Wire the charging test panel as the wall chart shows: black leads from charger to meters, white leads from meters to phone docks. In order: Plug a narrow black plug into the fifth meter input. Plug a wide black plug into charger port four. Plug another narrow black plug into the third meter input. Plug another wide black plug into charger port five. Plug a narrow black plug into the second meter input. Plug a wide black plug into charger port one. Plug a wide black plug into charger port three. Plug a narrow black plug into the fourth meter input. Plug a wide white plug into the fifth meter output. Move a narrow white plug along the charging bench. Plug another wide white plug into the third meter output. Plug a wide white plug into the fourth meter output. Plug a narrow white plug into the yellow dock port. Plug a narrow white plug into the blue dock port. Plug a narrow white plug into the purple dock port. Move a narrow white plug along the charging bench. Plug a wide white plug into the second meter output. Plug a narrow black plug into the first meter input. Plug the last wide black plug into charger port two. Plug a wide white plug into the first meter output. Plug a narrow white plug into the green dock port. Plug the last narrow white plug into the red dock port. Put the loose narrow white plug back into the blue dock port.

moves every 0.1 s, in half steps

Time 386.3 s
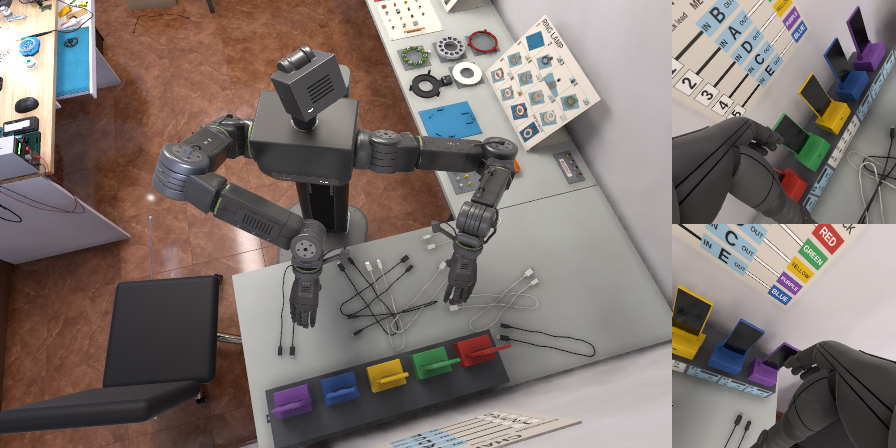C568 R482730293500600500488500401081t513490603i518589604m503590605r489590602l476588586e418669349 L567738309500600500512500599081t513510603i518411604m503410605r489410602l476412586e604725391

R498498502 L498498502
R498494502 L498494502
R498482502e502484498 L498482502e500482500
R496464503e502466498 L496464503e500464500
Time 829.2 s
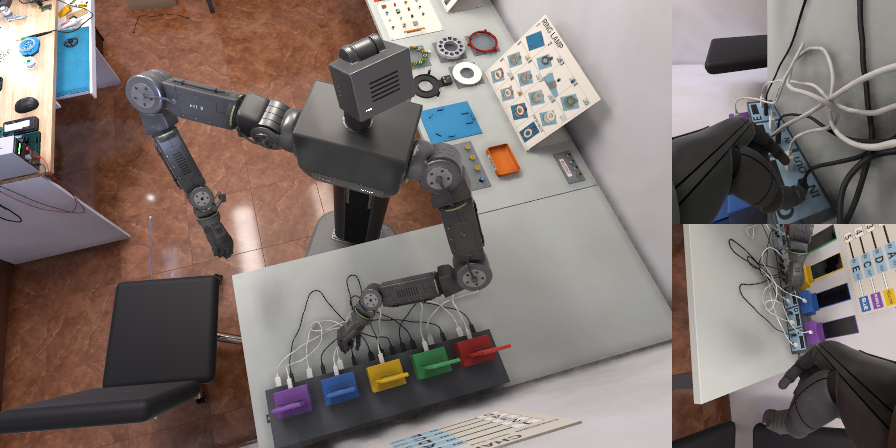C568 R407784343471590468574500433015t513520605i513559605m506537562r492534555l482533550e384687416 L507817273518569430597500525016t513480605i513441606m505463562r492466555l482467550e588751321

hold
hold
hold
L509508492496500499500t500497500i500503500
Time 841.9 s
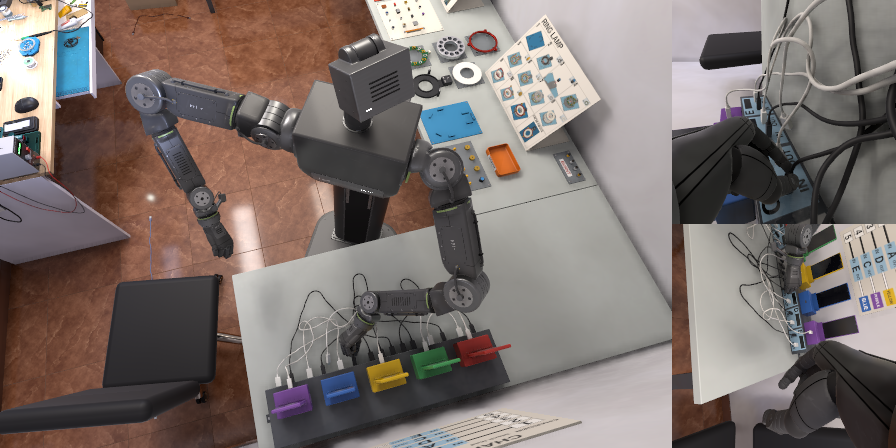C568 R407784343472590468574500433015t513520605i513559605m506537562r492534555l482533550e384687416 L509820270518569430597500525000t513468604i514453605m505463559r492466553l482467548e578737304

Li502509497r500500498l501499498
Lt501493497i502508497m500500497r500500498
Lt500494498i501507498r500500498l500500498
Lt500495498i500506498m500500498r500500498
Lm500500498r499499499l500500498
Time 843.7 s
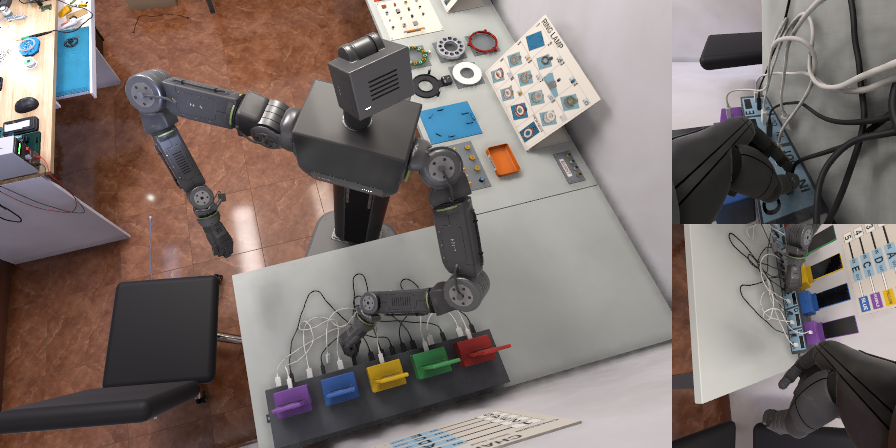C568 R407784344472590468574499433015t513520605i513559605m506537562r492534555l482533550e384687416 L509820270518570431597500525000t514468604i515454605m506462553r492464547l482465543e578737304

L508500480t501488496i501511496
L510500480i501512496
Lt500486495i501514495
hold
Lt500489496i501512495
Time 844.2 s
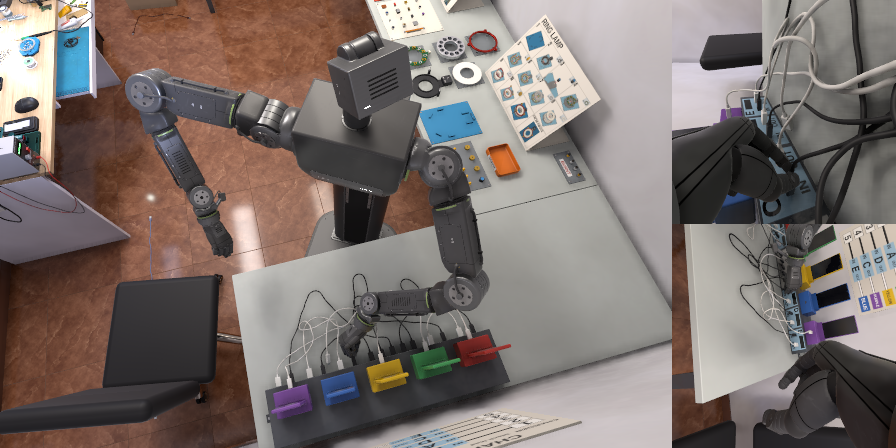C568 R406784344472590468574499433015t513520605i513559605m506537562r492534555l482533550e384687416 L508820270517570431597500524000t513467604i514454605m506462553r492464547l482465543e578736304

Lt500491497i501509497m500500499
Lt500494498i501506498
L512500477t500495498i501505498m500501501
Lt500496499i501504499m500501502r500501501l500501501
L513502475t499496499m500501503r500501502l500501502
L513502475t499492498i500508498
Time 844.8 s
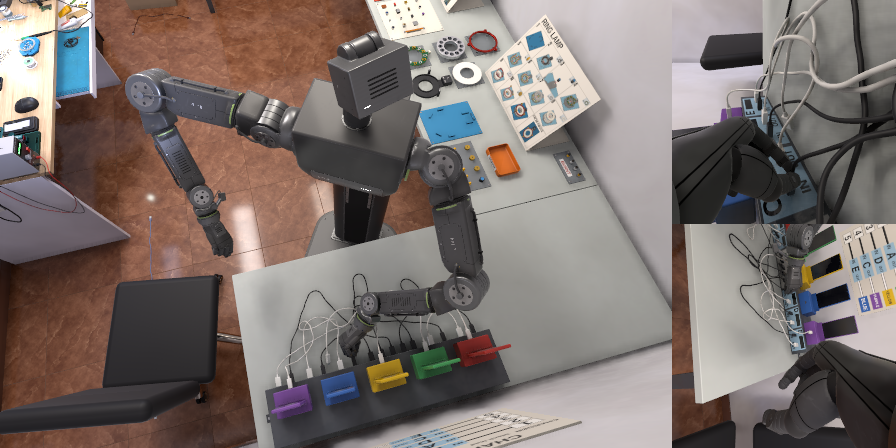C568 R407784344472590468574499433015t513520605i513559605m506537562r492534555l482533550e384686416 L509820269517570431597500524000t514467604i515454605m506463555r492465549l482466544e578736304

Lt499490497i500509497m500499500r500499500l501500500
L513502475498498498500t499492497i500508497m500499498r500499499l500499499
Lt499494498i500506498
Lt499495498i500505498m500501500
Lt499496499i500504499m500501502r500501501l501501501
hold
L510502480t499493498i500507498
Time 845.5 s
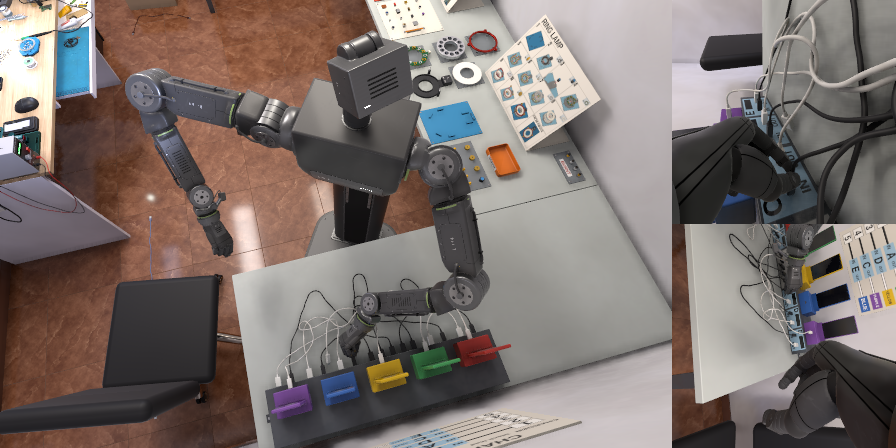C568 R407784344472590468574499433015t513520605i513559605m506537562r492534555l482533550e384686416 L509820269517570431597500524000t515467604i515454605m506463555r492465549l482466545e578736303

L508500486
L505500493t499494498m500500499
L504500499t499495498i500506498
L501498504t499496499i500504499m499500500
